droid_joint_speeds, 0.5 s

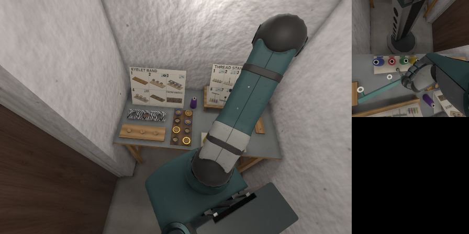R joints 56 38 123 19 -160, 269 -361 310, 15 -59 -80, -19 77 -60, 11, tips 15 34 123, 21 61 125, 4 60 126. Torso joints 917. Base. Camera 1 143 1073, 46 -23 -86, -44 -90 0

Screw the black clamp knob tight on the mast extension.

[-0.06, 0.13, -0.31, 0.19, 2.23, 1.00, 0.000, 0.000, 0.000, 0.000, 0.000, 0.000, 0.000, 0.000, 0.000, 0.000, 0.000, 0.000, 0.000]
